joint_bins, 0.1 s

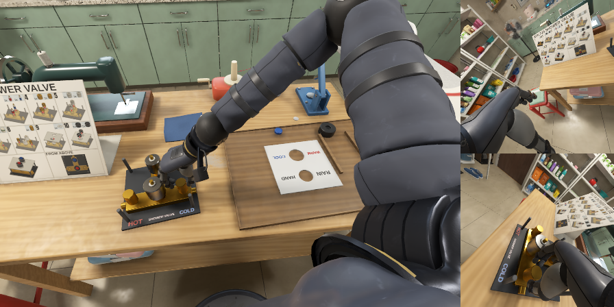R joints 113 32 -141 116 57 -15 47, 466 -78 80, 0 -1 -100, 51 86 -1, 33, tips 15 23 124, 23 71 126, 6 71 125, -10 41 66, -21 39 59. L joints -38 62 86 133 86 -104 23, 291 465 314, 0 0 -100, -98 -18 0, 96, tips 15 12 123, 21 -106 124, 4 -106 125, -13 -107 122, -28 -104 102. Torso joints 646. Base. Head -30 50. Camera 117 -39 593, 56 -32 -77, -50 -87 0

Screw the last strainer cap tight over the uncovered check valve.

128 128 127 128 128 130 126 89 128 128 128 128 128 128 128 128 128 128 128 128 128 128 128 128 128 128 129 128 128 129 255 128 128 128 128 128 128 128 128 128 128 128 128 128 128 128 128 128 128 128 128 128
